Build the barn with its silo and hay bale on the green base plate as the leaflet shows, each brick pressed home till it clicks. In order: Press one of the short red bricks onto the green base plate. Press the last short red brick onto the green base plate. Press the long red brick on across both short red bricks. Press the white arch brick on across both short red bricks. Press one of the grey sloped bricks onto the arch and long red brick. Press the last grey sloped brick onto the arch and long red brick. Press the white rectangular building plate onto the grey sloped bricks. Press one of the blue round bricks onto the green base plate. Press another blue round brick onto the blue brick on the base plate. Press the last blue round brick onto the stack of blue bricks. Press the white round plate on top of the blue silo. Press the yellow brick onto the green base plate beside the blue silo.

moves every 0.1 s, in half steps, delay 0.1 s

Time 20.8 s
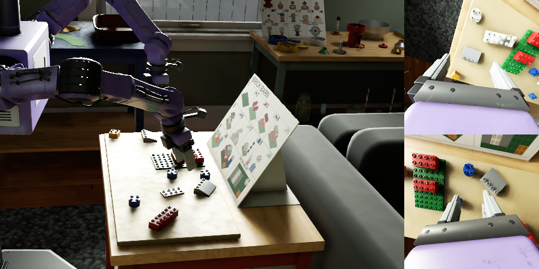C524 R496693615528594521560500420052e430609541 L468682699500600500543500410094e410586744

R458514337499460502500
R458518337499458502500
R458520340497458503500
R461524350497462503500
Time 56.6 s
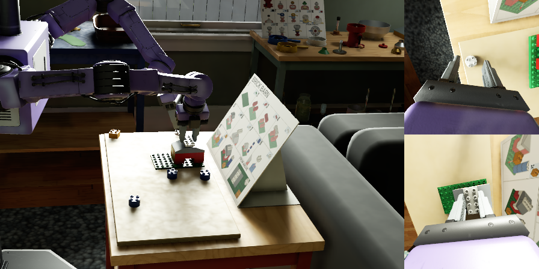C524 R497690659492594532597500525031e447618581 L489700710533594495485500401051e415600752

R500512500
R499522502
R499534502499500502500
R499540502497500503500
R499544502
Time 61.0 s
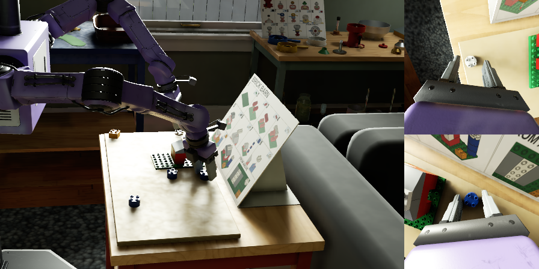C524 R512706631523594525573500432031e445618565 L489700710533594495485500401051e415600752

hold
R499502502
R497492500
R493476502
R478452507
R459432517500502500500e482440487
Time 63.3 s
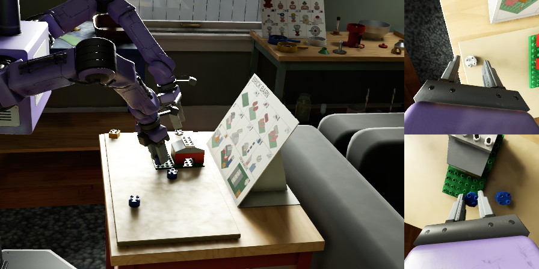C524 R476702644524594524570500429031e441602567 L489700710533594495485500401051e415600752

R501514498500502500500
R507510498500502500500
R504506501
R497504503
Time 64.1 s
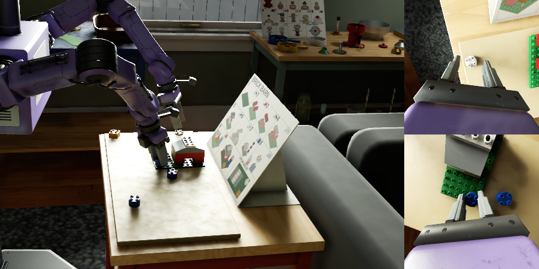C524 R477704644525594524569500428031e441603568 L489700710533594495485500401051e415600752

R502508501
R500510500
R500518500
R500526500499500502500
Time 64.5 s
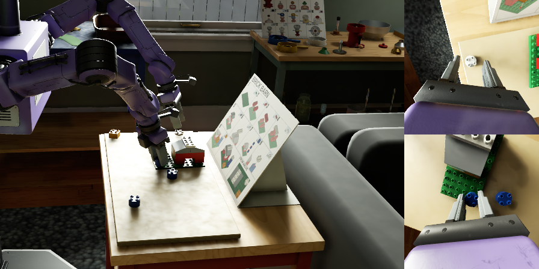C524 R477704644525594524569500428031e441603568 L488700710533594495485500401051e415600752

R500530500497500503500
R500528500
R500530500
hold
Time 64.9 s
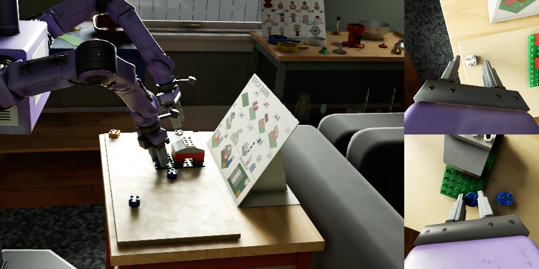C524 R477705644525594523569500428031e442604568 L488700710533594495485501401051e415600752

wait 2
R500516500
R498506499500500500500
R498504499
R500504500500500500512
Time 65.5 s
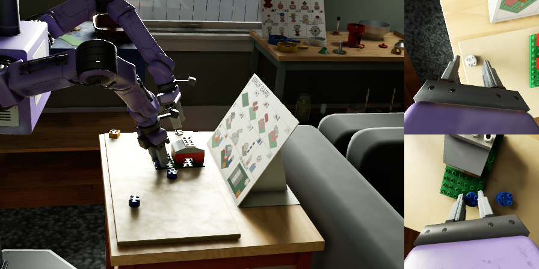C524 R477705644525594523569499428031e441603568 L489700710533594495485500401051e415600752

hold
R500502500
R500500500
R500498500
R500488500
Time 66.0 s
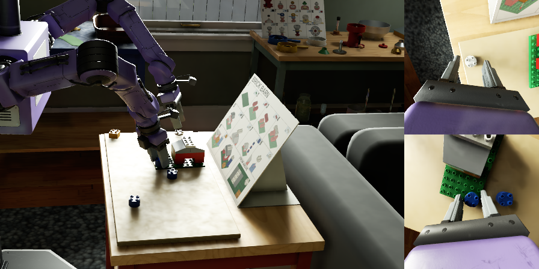C524 R477705644525594523569500428043e441603568 L489700710533594495485500401051e415600752

R501472498
R508454488
R515446473500502500500
R533462444499504502500
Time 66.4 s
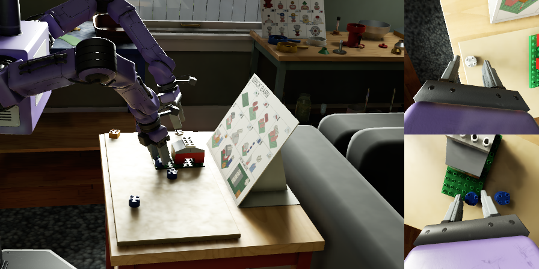C524 R477700643525594523569499428043e439600565 L489700710533594495485500401051e415600752

R545488420500506503510
R548512417499506504500
R540522429499506502500
R525520456499504502500
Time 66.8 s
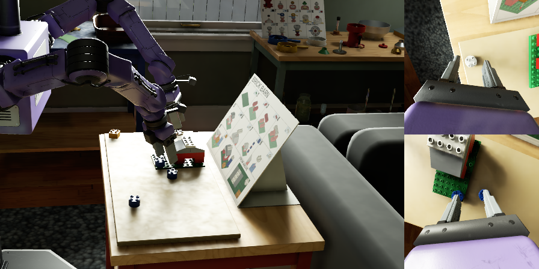C524 R484697632524594523567500426053e437602557 L489700710533594495485500401051e415600752

hold
hold
hold
hold
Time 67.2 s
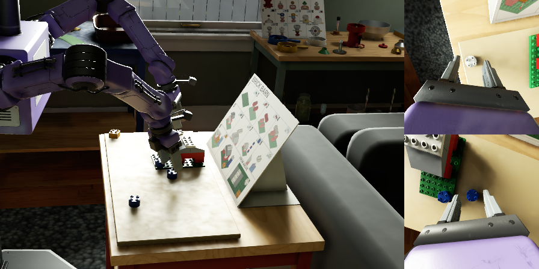C524 R486699628524595522566500425053e437603556 L489700710533594495485500401051e415600752

R500510500
R502516501
R503530503
R505540504
R506540502
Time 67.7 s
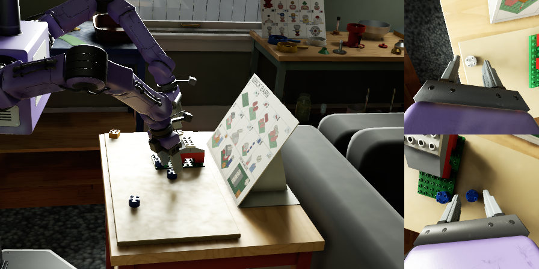C524 R486701629524595522566500425053e438604557 L489700710533594495485500401051e415600752

R506532502
R502520501
R502510501500502500465
hold
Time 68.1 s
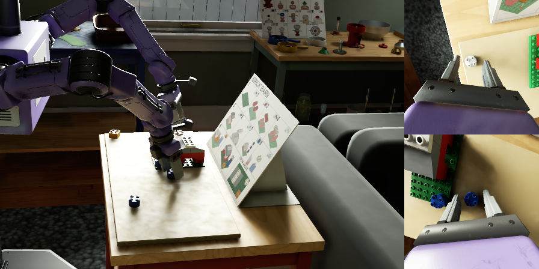C524 R487706629524595522566500425053e439606558 L489700710533594495485500401051e415600752

R500504500
hold
R500502500
R499492502
R496478505500504500500e492476503
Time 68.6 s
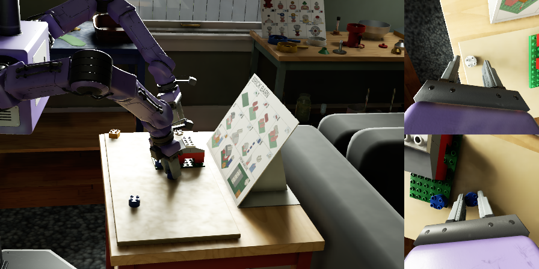C524 R487706629524595521565500424030e439606558 L489700710533594495485500401051e415600752

R486456519500518500500
R472442539500534500500
R456442563500554500500
R447452576498568499500
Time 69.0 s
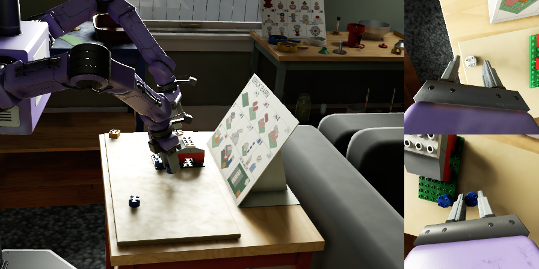C524 R485699633527595519557500418030e438599562 L489700710533594495485500401051e415600752

R453478570498562499500
R463500555500548500500
R478516531500530500500
R490520515
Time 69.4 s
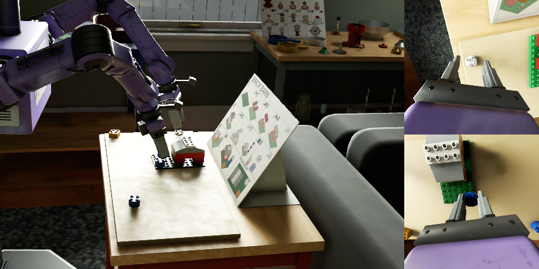C524 R478695643531595509529500404030e439595574 L489700711533594495485500401051e415600752

R496516505
hold
hold
hold
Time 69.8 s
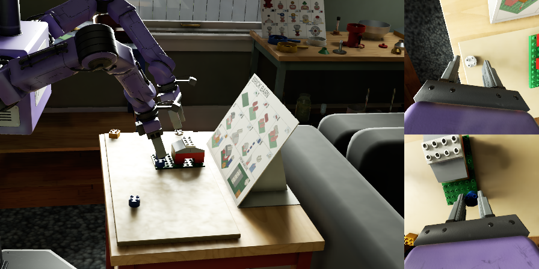C524 R477697644532595508524500403030e439596576 L489700710533594495485500401051e415600752

R498510499
R497514497
R500514497
R503510500
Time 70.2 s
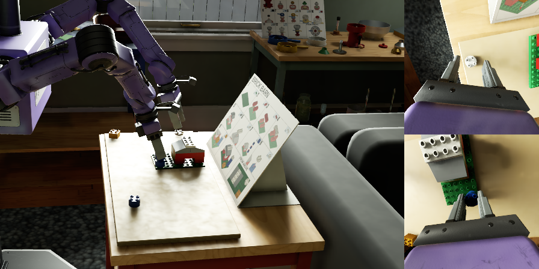C524 R477699644532595508524500403030e440597576 L489700710533594495485500401051e415600752

R502506501
R500506503501502498500
R500506500
R500506497
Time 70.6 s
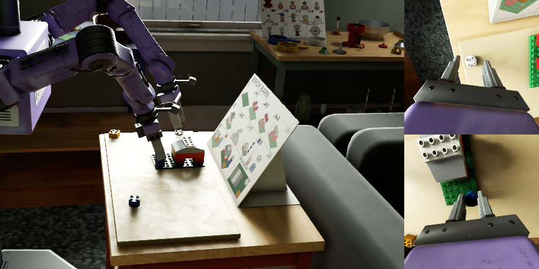C524 R477699644532594508524500403030e440597576 L489700710533594495485500401051e415600752

R503508500
R503508503
R502510501
R502512501
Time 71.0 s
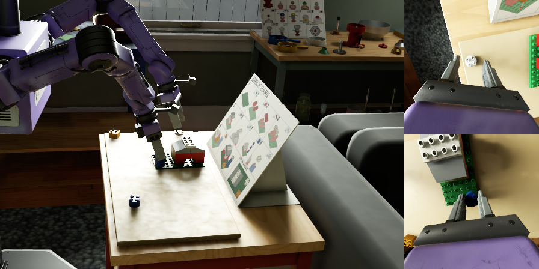C524 R477699644532594508524500403030e440597576 L488700710533594495485500401051e415600752

R500520500499500502500
R500526500499500504500
R500530500
R500532500499500504500
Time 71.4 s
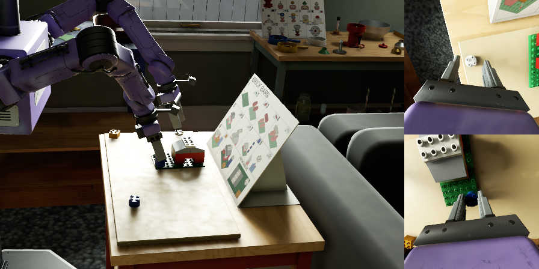C524 R477700644532594508524500403030e440598576 L488700710533594495485500401051e415600752

hold
hold
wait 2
R500516500499500502500
R500506500500500500500
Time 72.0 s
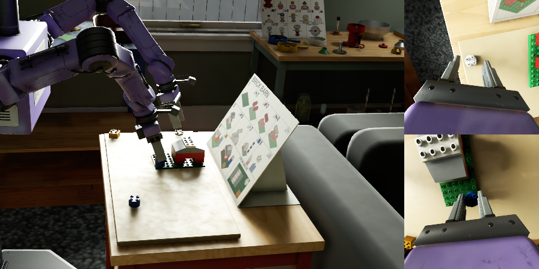C524 R477700644532594508524500403030e441598576 L488700710533594495485501401051e415600752

R500504500
R500504500500500500513
hold
hold
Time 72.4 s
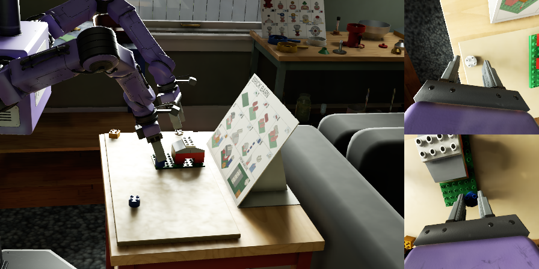C524 R477700644532594508524500403043e440598576 L489700710533594495485500401051e415600752

hold
R498500499
R498490499
R500476497
R498454490
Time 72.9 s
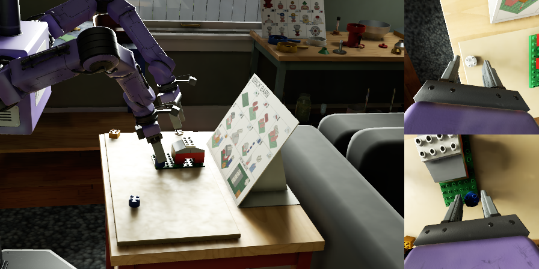C524 R477700644532594508524500403043e440597576 L489700710533594495485500401051e415600752

R494440479
R486444449500498500500
R477458414499498502509
R470480382e442472392
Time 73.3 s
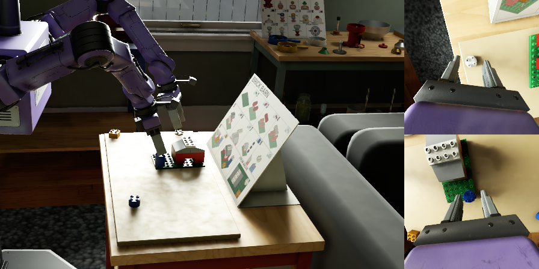C524 R476691639532594508524500403043e435592567 L489700710533594495485500401051e415600752

R464494361500498503500e432480380
R461508353500496503500
R459518348
R458528350499496502500
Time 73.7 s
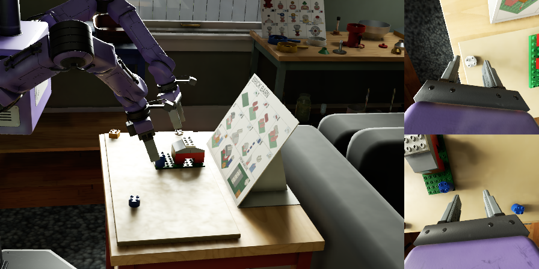C524 R471689618531595509526500403052e424590548 L489700710533594495485500401051e415600752

R458536353
R460542365499498502500
R466544381499498502500
R474542414
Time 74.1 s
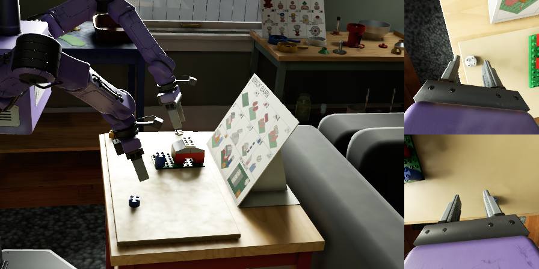C524 R465694595531595509527501404052e410596530 L489700710533594495485500401051e415600752

R482534445
R491524471
R496514489499500502500
R498508496
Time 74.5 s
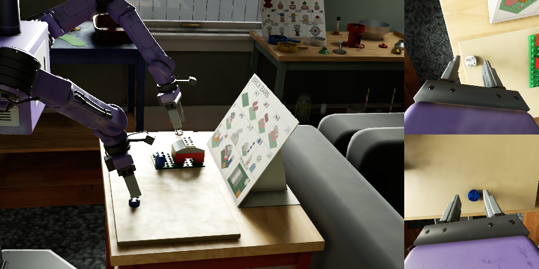C524 R462699586530595509528500404052e405599526 L489700710533594495485500401051e415600752

hold
hold
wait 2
R503508500
R503516500
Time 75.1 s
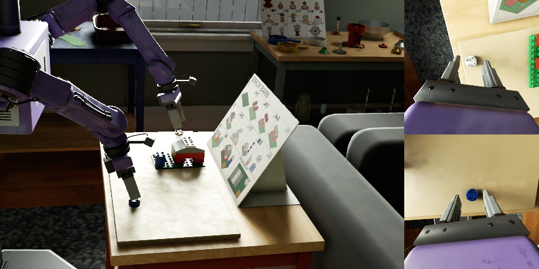C524 R462699586530595509528500404052e406599526 L489700710533594495485500401051e415600752

R504530501
R506540502
R504540501
R504532501
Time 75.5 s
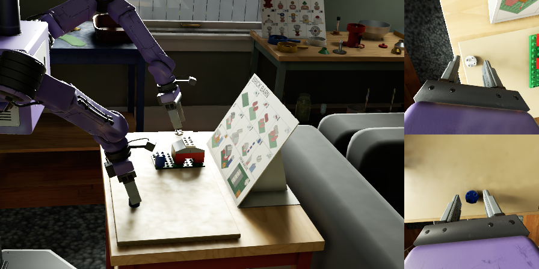C524 R463704586530595509528500404052e409601527 L489700710533594495485500401051e415600752

R503520500
R502512501500500500466
hold
hold
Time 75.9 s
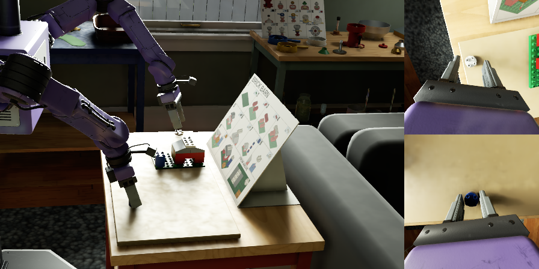C524 R463706586530595509528500404030e411602527 L489700710533594495485500401051e415600752

hold
R500502500
R499492502
R502478507
R506460529500498500500
